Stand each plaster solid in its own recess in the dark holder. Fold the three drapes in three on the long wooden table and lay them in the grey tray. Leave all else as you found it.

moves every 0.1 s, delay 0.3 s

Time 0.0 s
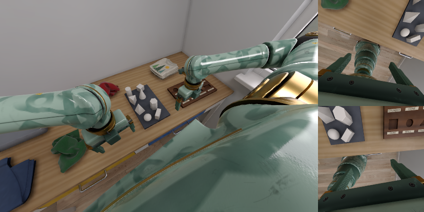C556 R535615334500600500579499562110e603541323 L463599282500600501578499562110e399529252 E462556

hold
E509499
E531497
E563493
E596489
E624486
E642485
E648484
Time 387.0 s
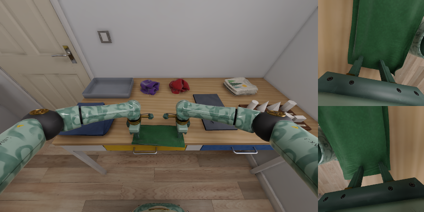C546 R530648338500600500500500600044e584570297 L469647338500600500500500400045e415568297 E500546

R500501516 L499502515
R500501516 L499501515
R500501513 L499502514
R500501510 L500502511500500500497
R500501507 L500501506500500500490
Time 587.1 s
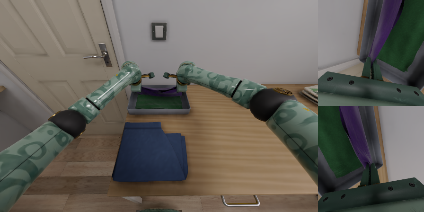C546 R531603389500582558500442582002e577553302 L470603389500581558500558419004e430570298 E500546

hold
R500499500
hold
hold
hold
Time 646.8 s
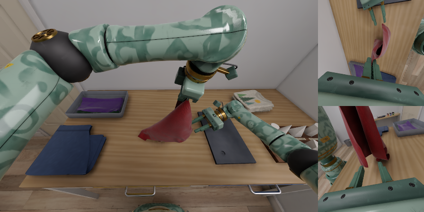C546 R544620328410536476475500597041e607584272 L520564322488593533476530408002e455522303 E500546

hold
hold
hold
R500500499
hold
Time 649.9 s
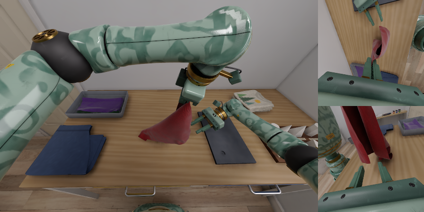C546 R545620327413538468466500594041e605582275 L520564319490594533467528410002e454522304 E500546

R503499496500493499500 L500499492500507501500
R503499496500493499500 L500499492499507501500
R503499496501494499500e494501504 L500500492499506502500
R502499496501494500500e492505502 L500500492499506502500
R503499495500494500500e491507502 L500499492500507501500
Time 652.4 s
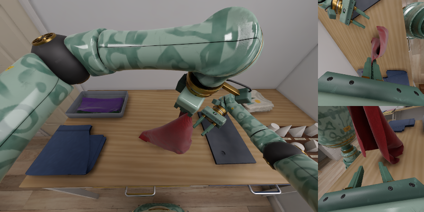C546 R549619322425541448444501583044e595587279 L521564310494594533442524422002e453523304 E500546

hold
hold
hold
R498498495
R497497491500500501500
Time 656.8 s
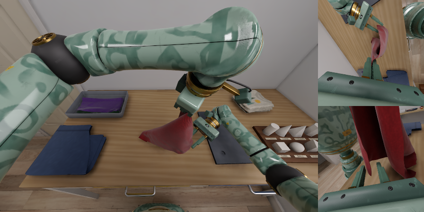C546 R535622307423537448444500583021e596598266 L520564310494594533442524422002e453523304 E500546

R500499500500500500490
hold
R500500500
hold
hold
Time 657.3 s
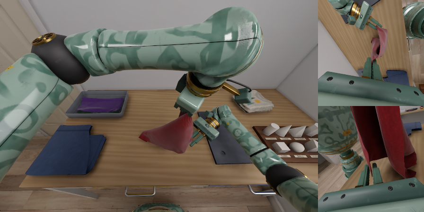C546 R535622307423536448444500583011e596598266 L520564310494594533442524422002e453523304 E500546

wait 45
R500499499500500500495
R500499499500500500495
hold
R500500500
hold
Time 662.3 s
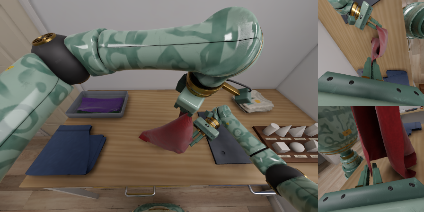C546 R535622307423536448444500583002e596598266 L520564310494594533442524422002e453523304 E500546

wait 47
R500494502502502499500 L496496502501499500500
R500488506504503497500 L491491506501498499500e490497501
R500481510505505494500 L485486509501497498500e485495501
R500476513506506493500 L481484511502496498500e481494501
R501474514507507492500 L479483512502496498500
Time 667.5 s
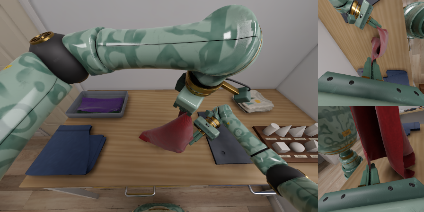C546 R535620308422539451446499584002e596597265 L519562311495594534443525422002e451522304 E500546

R501475514507507492500 L480484512502496498500
R500473515507507493500 L480484513502495498500
R500474514506507493500 L480485513502495498500
R500474514507507492500 L480486513502495498500
R500474514507507492500 L481486513502496498500
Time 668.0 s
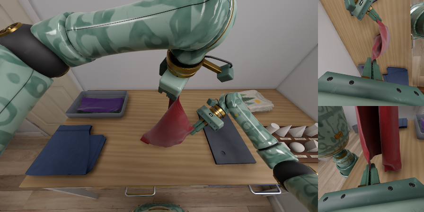C546 R535607316424555466456496590002e601593268 L509554318496593537451530418002e440519304 E500546

R500474514507507492500 L482486512502496498500
R500474514507507492500e501486513 L482487512502495498500
R499474514507507493500 L481488513502495498500
R499474514507507493500 L481489513502495497500
R499475514507507492500 L482490513502495497500e486505499
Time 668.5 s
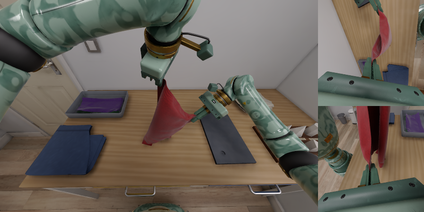C546 R536593323430570483467490594002e603585274 L499547325496592540459535416002e431516303 E500546

R499474514507507492500 L483490513503495498500e487505499
R499474514506506492500 L483491513503496498500e486501497
R499474514507506492500 L483491512502496498500e486501497
R498476514507507492500 L483493512502495498500e487502497
R498475514507507492500 L484493513502495498500
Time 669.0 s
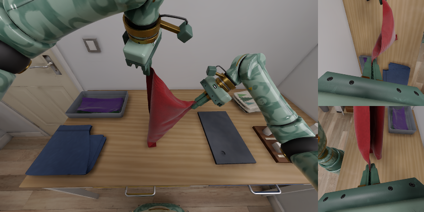C546 R535580331440580500477483596002e604576282 L489542332497590543468540414002e423517302 E500546

R498476513507507492500 L484493513502495498500
R497475513507507492500 L484493513502496498500
R497476513507507492500 L484495512502496498500
R497476514507507492500 L484496513502495497500
R497476514507507492500 L485497513502495497500
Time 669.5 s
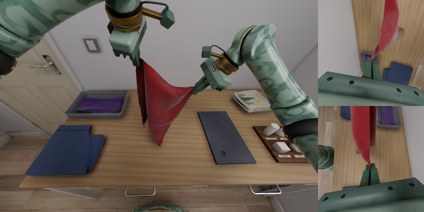C546 R534567338454587517486474595002e602563290 L481538339497589545477544413002e416517301 E500546

R496476513507507493500e488478512 L486497513503496498500
R496477512507507492500 L486498512503496498500
R496478513507507492500 L486499512502495498500
R496478513508507492500 L486500513502495498500
R496479513508507492500 L486501513502495497500e496511501
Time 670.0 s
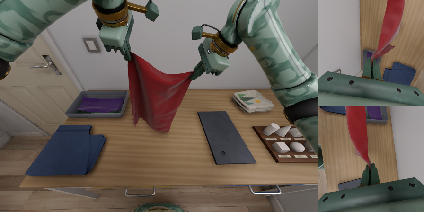C546 R532555346470590533493464593002e596550297 L473537346497587549486548413002e412521300 E500546

R495479513507507492500 L487502513502496497500
R494480512507506492500 L488503512502496498500
R495483511506506493500 L489503511502496498500
R496487509505505494500 L491504509502496498500
R497490507504504496500 L493503507502497499500
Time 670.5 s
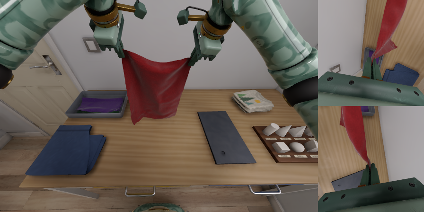C546 R530544353488588547498453588002e589538301 L466538353497586551495551414002e409526300 E500546

R497493504503502497500 L496503505
R498496502502501498500 L498501502
hold
hold
hold
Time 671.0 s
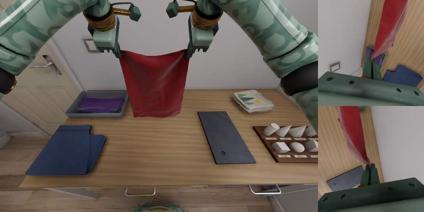C546 R528539356498585552500448585002e584532303 L463540357496585553500553415002e408529300 E500546

hold
hold
L500499499500500499500
hold
hold
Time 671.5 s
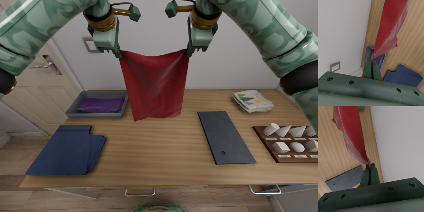C546 R528539356498585553500447585002e584532303 L462540357496585553499553415002e408529300 E500546

L500500500
hold
hold
hold
hold
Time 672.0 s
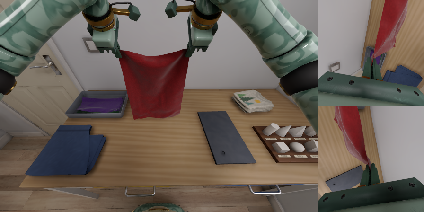C546 R528540356498585552500447585002e584532303 L462540357497585553500553415002e407529300 E500546

hold
hold
hold
hold
hold
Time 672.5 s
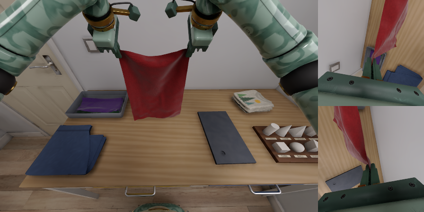C546 R528539356498585552500447585002e584532303 L462540357497585553500553415002e407529300 E500546

hold
R500503499 L500503499499501497500
R501507500499500500500 L500507499499502495500
R501512500497500500500 L500512498498501496500
R500515499496500500500e499511501 L500515498496500499500
R500517497496500500500 L500517496495499502500
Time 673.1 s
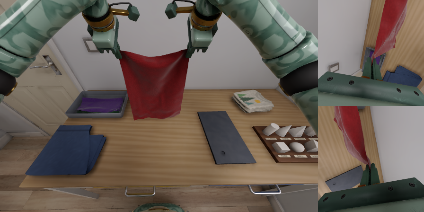C546 R528541357498585552500448585002e585533303 L462541357501586552501552414002e406531299 E500546

R500517496496500500500 L500516495495499502500
R501514493496500500500 L499513492496499502500
R501512490496500500500 L499512489496499502500
R500509487497500500500 L500508486
R500507485498500500500 L500506484498499501500
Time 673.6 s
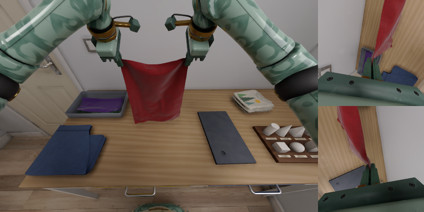C546 R528549355498589546500454589002e585538302 L462550355499589545501545411002e406534299 E500546

R501505483498500500500 L500505483
R500504482 L500504483e495499497
R500504482499500500500 L500504482498500500500e495499497
R500504482499500500500 L500504482e493498496
R500504482498500500500 L500504482e493498496
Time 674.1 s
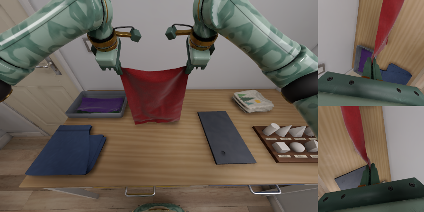C546 R529553348498591542500458591002e589537301 L462553347497590543501543410002e403533298 E500546

R500504482 L500504482499500500500
R500504482 L500504482498500500500
R500503482499500500500 L500503482
R501504482498500500500 L501504482
R501505482498500500500e504501498 L501506483499500500500
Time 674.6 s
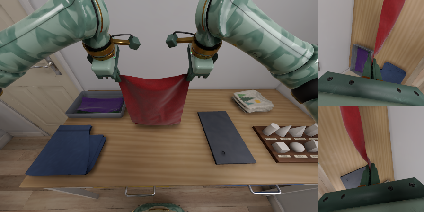C546 R528556338498591541500459591002e593536299 L462556338497591541501541409002e399532296 E500546

R500507483e504502498 L500507484498500500500
R500508484498500500500e504501498 L500508484
R500509485 L500509485498500500500
R500511486 L500510485
R500511486499500500500 L500511486
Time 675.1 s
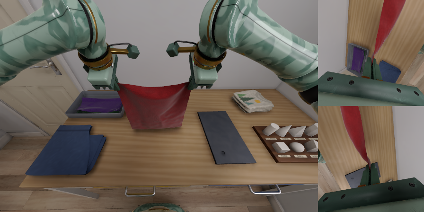C546 R529559330498592539500461592002e596535298 L463559329497592539501539408002e396531294 E500546

R500511486498500500500 L500511486499500500500
R500511486 L500511486
R500511486 L501511486498500500500
R500511486499500500500 L501511486
R501511485498500500500 L500511486498500500500
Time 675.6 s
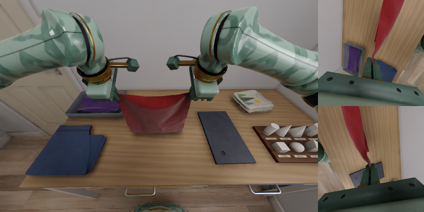C546 R529565323498593537500463593002e598537297 L463565322497593537501537407002e394532293 E500546

R501512485 L500511486e497507499
R500511486499500500500 L500510486e499508500
R500509489499500500500 L500508489499500500500e500506500
R500506492 L500506492e500503500
R500502496499500500500 L500503495e498500499
